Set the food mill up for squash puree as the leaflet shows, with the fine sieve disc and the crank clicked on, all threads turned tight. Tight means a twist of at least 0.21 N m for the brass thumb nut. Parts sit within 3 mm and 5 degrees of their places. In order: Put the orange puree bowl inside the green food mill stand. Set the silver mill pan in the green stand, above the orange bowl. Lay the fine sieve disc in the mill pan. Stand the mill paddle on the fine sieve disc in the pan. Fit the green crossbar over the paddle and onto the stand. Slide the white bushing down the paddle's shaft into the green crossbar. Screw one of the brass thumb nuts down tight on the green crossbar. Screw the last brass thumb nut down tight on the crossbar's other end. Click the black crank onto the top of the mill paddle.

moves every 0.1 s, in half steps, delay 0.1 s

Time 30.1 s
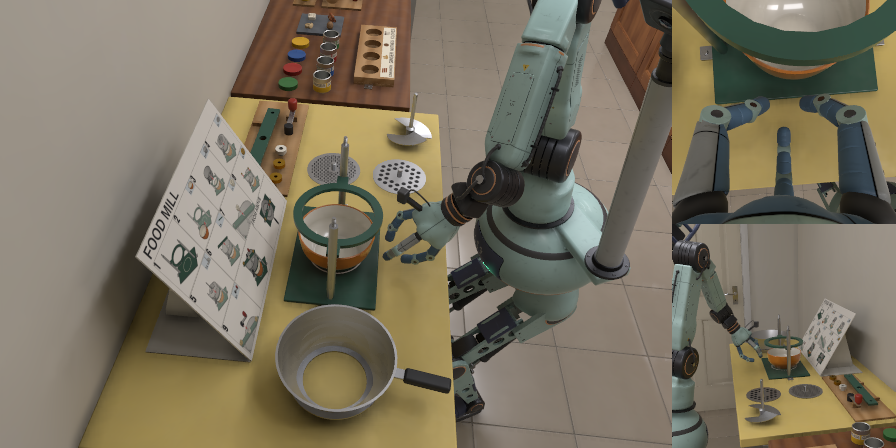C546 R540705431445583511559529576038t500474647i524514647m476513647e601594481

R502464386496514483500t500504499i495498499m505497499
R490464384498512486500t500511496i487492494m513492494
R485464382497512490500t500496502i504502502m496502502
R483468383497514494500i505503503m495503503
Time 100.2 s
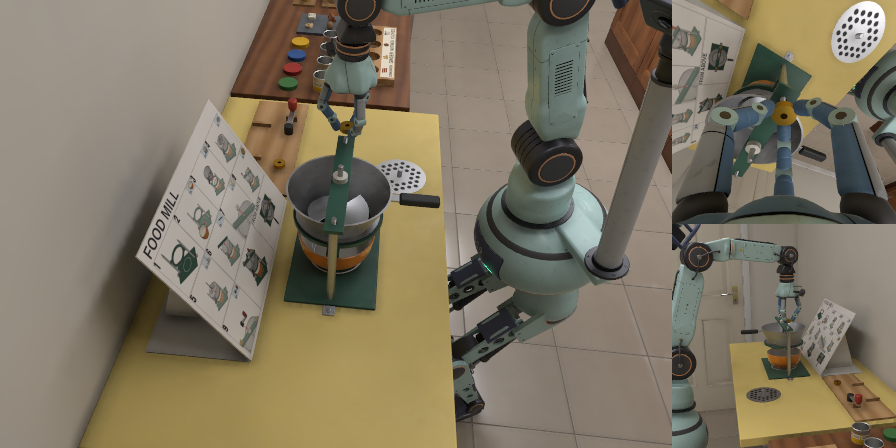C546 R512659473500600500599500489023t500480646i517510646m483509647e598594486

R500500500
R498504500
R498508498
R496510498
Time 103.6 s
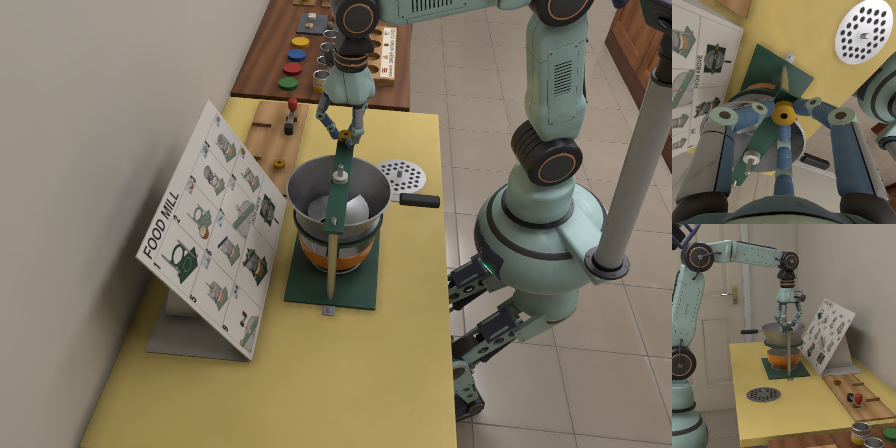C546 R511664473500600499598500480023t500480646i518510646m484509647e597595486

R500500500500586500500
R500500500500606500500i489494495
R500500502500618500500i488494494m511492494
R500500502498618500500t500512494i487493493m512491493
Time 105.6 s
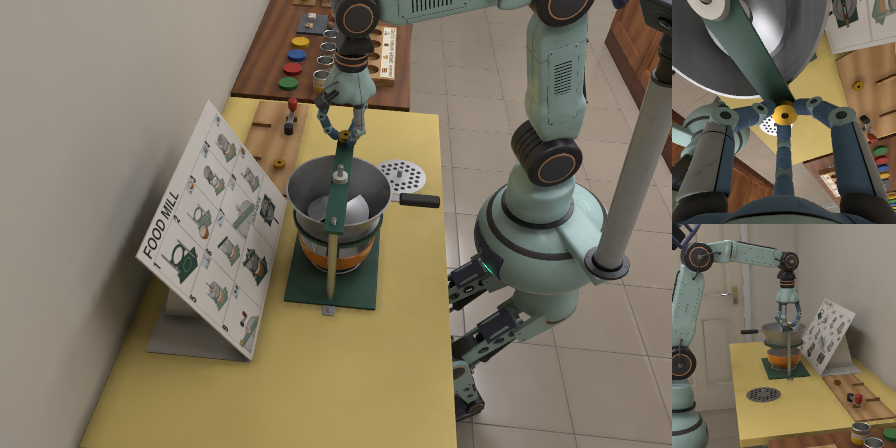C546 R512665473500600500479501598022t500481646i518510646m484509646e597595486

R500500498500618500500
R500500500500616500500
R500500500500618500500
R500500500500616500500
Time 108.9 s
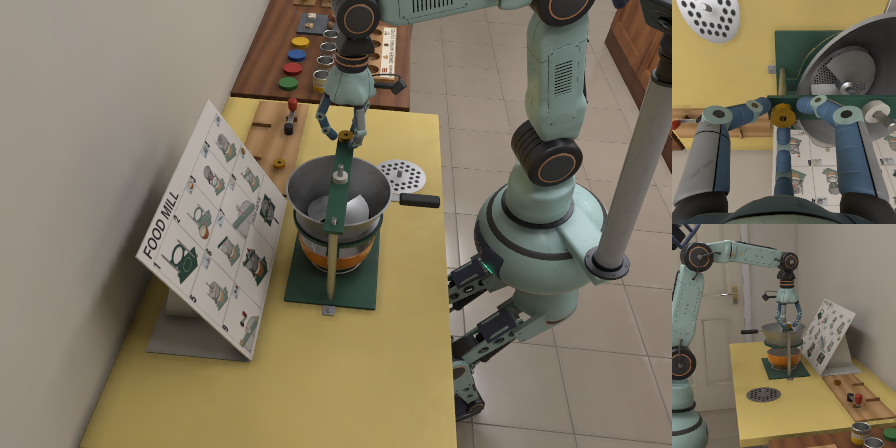C546 R511665473500600499460500408035t500474647i522512646m477513647e597595486

R500500500500384500500
R500500500500384500500
R500500500500384500500
R500500500500382502500
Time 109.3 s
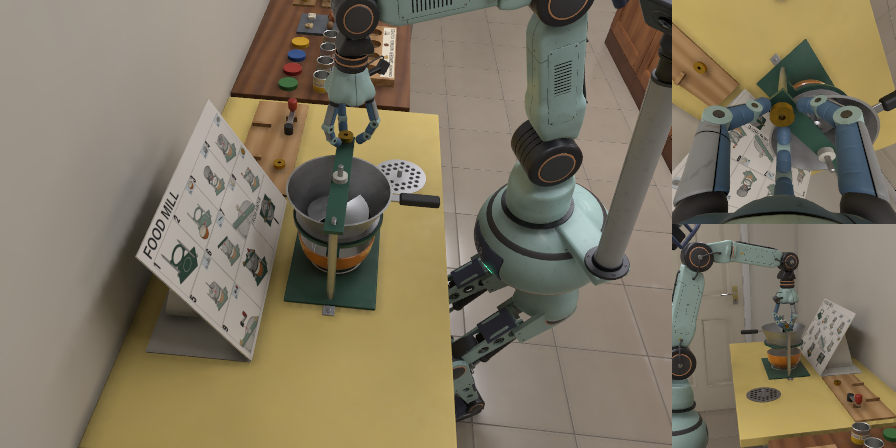C546 R511665473500600499545499411035t500474647i522512646m477513647e597595486

R500500500500384502500
R500500500500388500500
R500500500500408500500
R500500500500438500500
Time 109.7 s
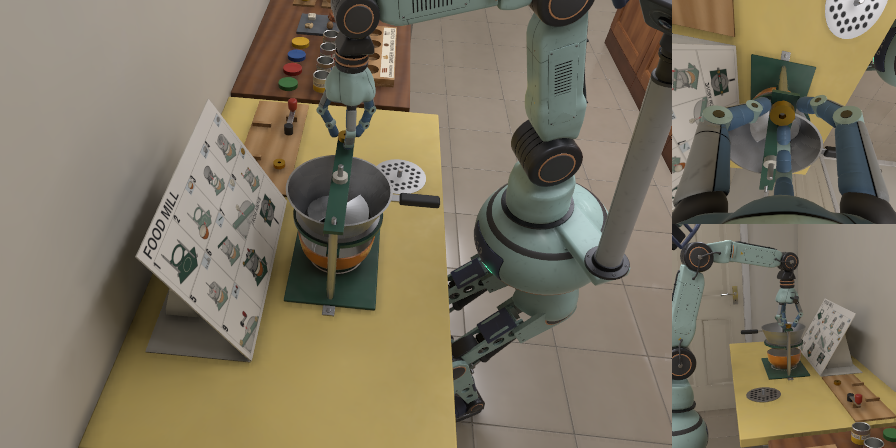C546 R511665473500600499597499475035t500474647i522512646m477513647e597595486

R500500500500468500500
hold
hold
R498498502502504502500t500505500i496498500m505498500
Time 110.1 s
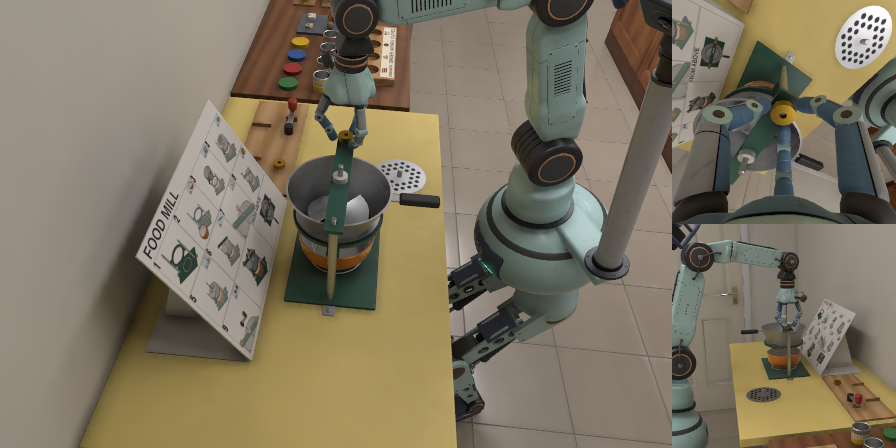C546 R511665473501600499600499495035t500474647i522512646m477513647e597595486

R498496504502510502500
R500498502502518500500t500505500i496498500m505497500
R500500502500526500500t500505500i496498500m505497500
R500500500500542500500t500501500i496498500m501499500
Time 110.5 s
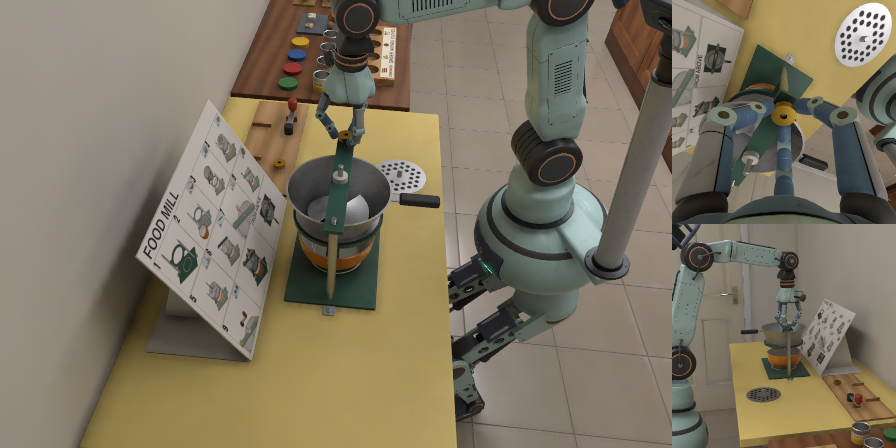C546 R511664473500600500599500485027t500479647i519511647m482511647e597595486

R500500500500562500500t500503499i496498499m504497498
R500500500500586500500t500508496i491495495m510492494
R500500502500606502500t500513494i485492492m516489491
R500500502500616502500t500514493i484492491m517488490
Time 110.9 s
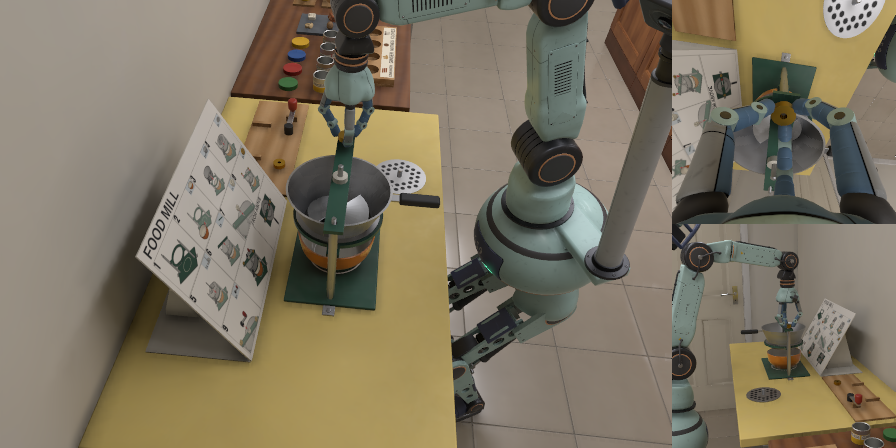C546 R511664473500600500578500437024t500480647i517510646m483511647e597595486

R500500500498620500500t500513494
R498500500498618500500i486491492
R500498502500616500500
R500498502500616500500m515487491
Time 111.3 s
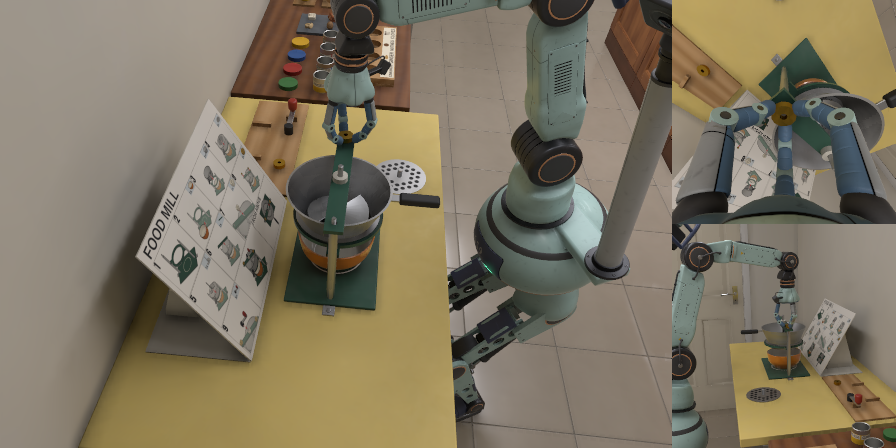C546 R511665473500600500499500400023t500481646i517510646m484511647e597595486

R500500502500618502500
R500498502500618502500
R500498502498616500500
R500500502498618500500
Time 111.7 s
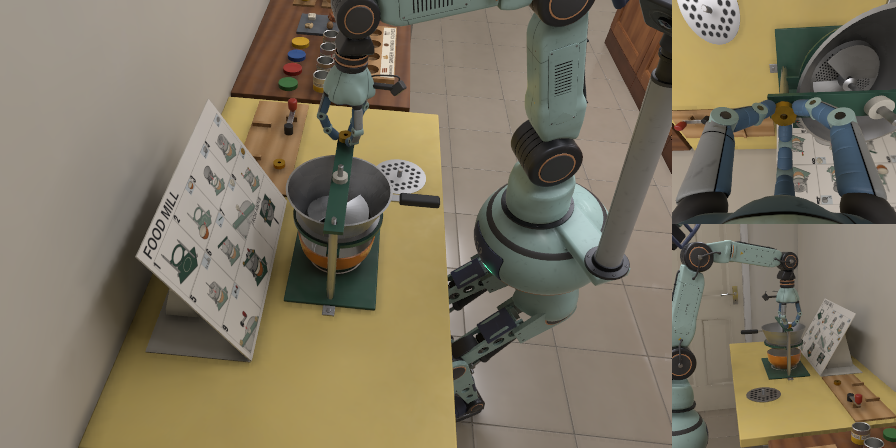C546 R511665473499600500422500438023t500481646i517510646m484511647e597595486

R500498502500618500500
R500498502500620502500i485492492m514486491
R500500502500618502500
R502498500498618502500
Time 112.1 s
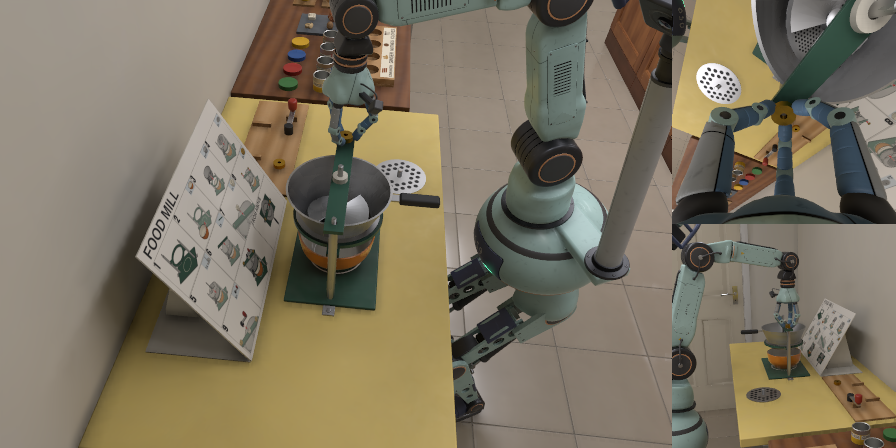C546 R511665473499600500402499521023t500480646i517509646m484511646e597595486

R500498500498618500500
R500500500498618500500
R500500500500618502500
R502498500500618502500
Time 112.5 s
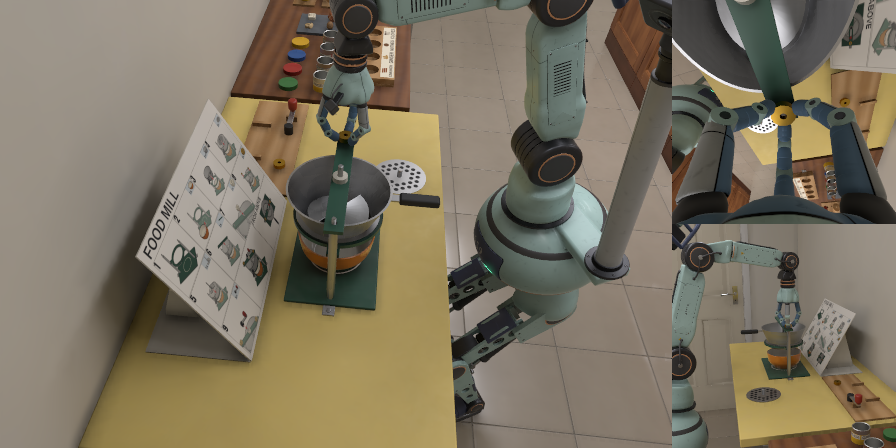C546 R511665473500600500455500589023t500480646i517509646m484510647e597595486

R500498500500616500500
R500500500498616500500
R500500500500618502500
R500498500500618502500
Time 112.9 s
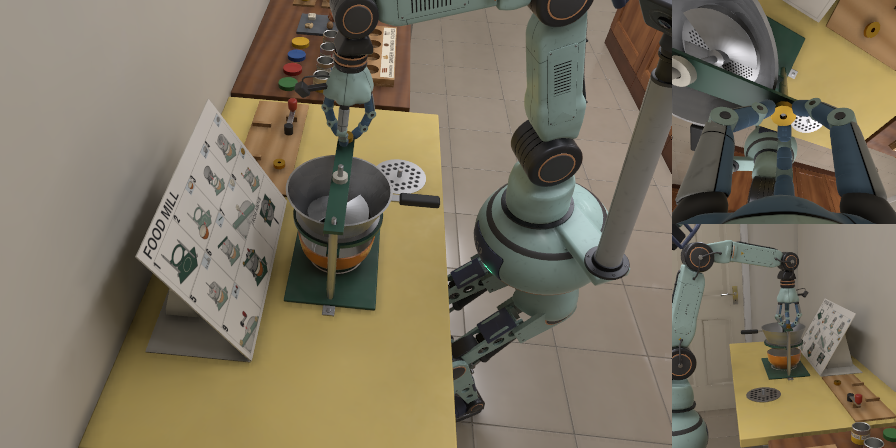C546 R511665473500600500541500591023t500480646i516510646m484510647e597595486

R500498500500612500500m514486491
R500498500500588500500
R500498500500558500500
R500498500500530500500
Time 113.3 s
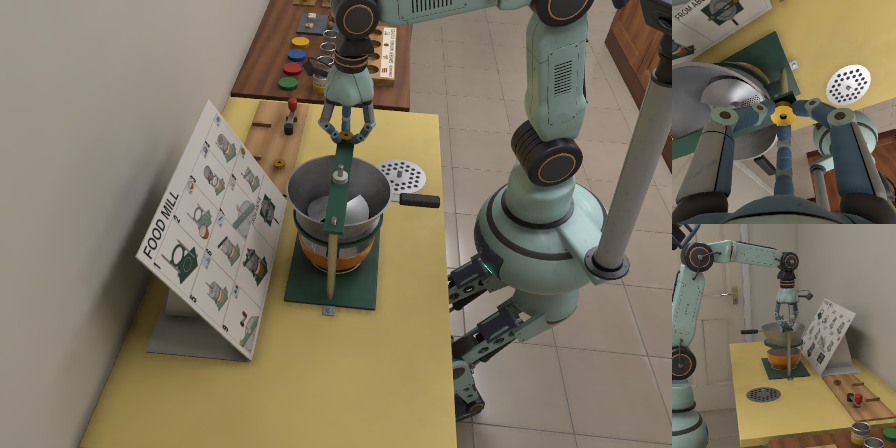C546 R511665473500600500592500540023t500480646i516510646m483510647e597595486

hold
hold
hold
Ri487491492
hold
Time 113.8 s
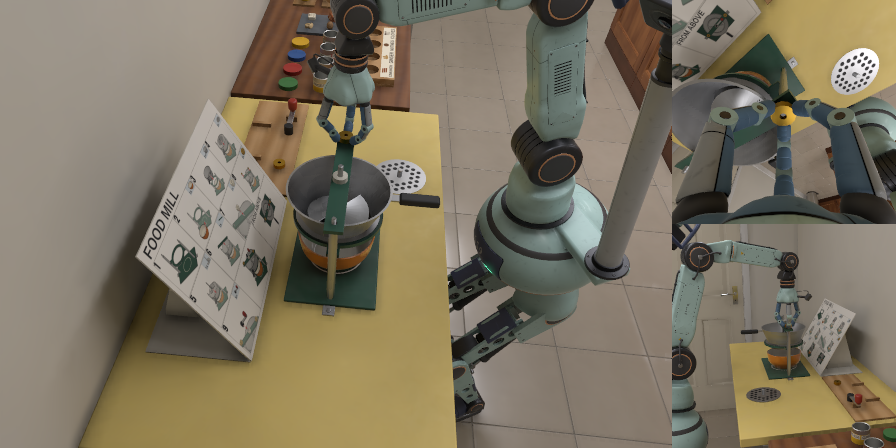C546 R511665473500600500595500532023t500480646i516510646m483510647e597595486

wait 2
R498498500500488500500t500507497i493495497m507493496
R498498500500470500500t500501500i499500500m501500500
R500498500500448500500t500498500i502501500m499501500
R500498500500428500500t500496500i504501500m497502500
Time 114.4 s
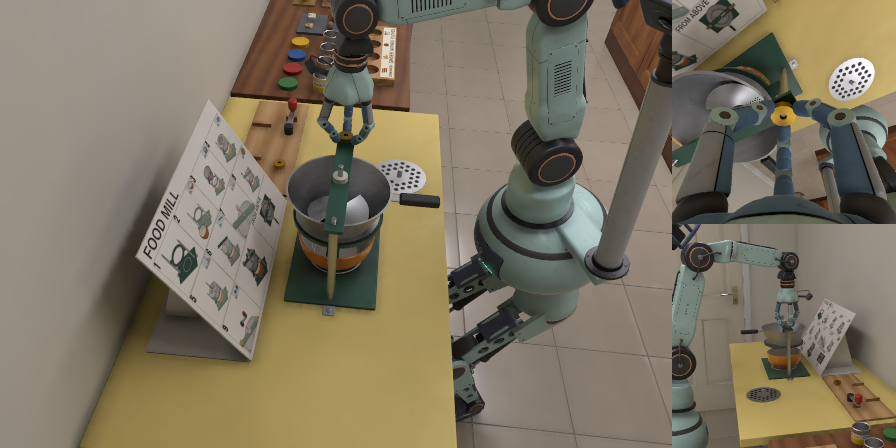C546 R511665473500600500585500552026t500479647i517512647m481511647e597595486

R500500500500408500500t500496499i504501499
R500500500500392500500t500497500
R500500500502384500500m498501500
R500500500502384500500i501500500
